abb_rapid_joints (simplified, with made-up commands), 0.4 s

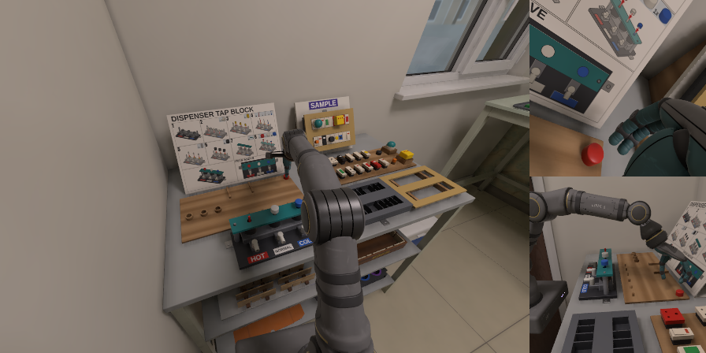R joints 3 31 -4 70 -7 44 16, 635 -71 65, -1 0 -100, 95 -31 -1, 39, tips 13 13 105, 17 65 105, 4 65 105. Torso joints 412. Camera 25 142 537, 77 -15 -62, -20 -98 0
MoveAbsJ [3.2,31.1,-4.4,69.8,-7.2,43.8,15.7], v10, fine, tool0;
g_MoveTo 38.9;
Set_thumb [12.7,13.4,104.6];
Set_index [17.4,65.0,105.2];
Set_middle [3.7,64.8,105.0];
Set_torso [412.4];

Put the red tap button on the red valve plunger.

MoveAbsJ [1.7,38.7,-6.3,62.6,-8.7,43.7,20.5], v100, fine, tool0;
Set_thumb [13.0,13.0,103.8];
